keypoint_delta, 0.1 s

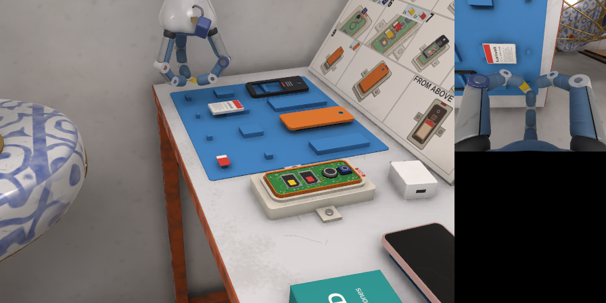R -65 292 698, -3 100 -3, -98 -2 21, 22, tips 0 -21 133, 14 9 131, -17 11 132. Camera 337, 0 52 85, 100 1 0

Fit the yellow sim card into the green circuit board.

R523492461489500492499499497t500501499i500500500m501498499
